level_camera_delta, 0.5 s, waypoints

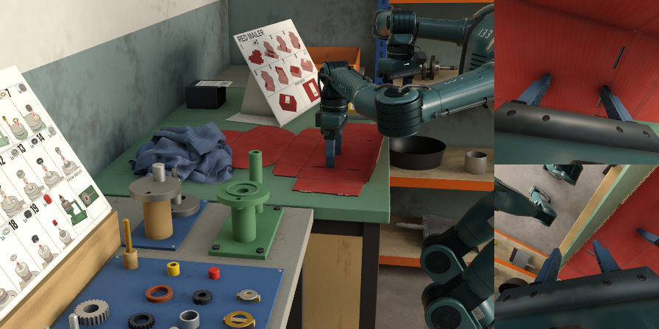R 378 406 1540, 0 100 0, -82 0 -57, 56. L 202 508 1431, 0 100 0, -31 0 -95, 87. Base. Camera 523, -1 34 94, 100 3 0

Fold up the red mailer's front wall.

R471515515500594500494 L501509499500501499501 B500500500
